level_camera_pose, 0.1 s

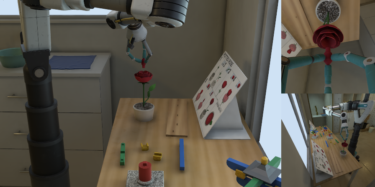R 8 416 1451, 17 84 52, -70 -27 66, 14, tips 0 -14 199, 12 7 199, -12 7 198. Base. Camera 699, 0 37 93, 100 1 0
R502604613517584552430473566014t500500500i500500500m500500500 B500500500

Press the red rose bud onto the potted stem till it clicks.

R502607613516583553430472566000t500503499i496498499m504498499
